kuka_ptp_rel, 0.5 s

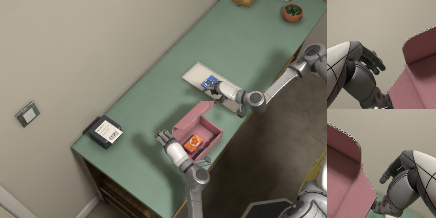R joints 53 57 -86 116 -26 -65 115, 665 -145 178, 63 16 -76, 77 1 64, 26, tips 14 21 134, 16 80 135, 7 47 80, -11 44 71. L joints 26 47 -51 104 -58 -41 118, 683 164 196, 81 -28 -51, -54 -3 -84, 54, tips 13 -16 134, 25 -86 136, 6 -86 135, -11 -86 131. Torso joints 754. Base. Camera 228 713 1500, 35 -43 -83, -79 -61 -3

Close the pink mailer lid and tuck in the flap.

R: PTP_REL {A1 0.69, A2 -0.09, A3 0.43, A4 1.89, A5 3.82, A6 5.99, A7 2.45}
R: GRIP(25.0)
R: SET_thumb({thumb_x 0.1, thumb_y 1.1, thumb_z -0.1})
L: PTP_REL {A1 0.19, A2 -0.14, A3 -1.44, A4 1.68, A5 -1.99, A6 1.99, A7 -0.28}
